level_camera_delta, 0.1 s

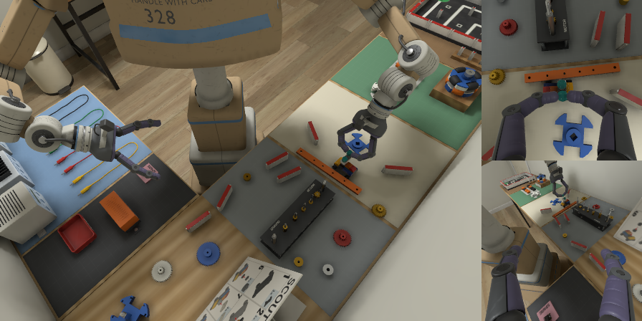R -266 626 425, 82 55 15, 8 16 -98, 126, tips 0 -74 146, 0 74 147. L 259 795 488, -37 86 -33, -66 0 75, 11, tips 0 16 130, 0 -12 131. Base. Camera 865, -7 85 52, 100 8 0

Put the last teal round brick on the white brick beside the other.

R500500500 L500506499500500500489t500496498i500506498 B500500500
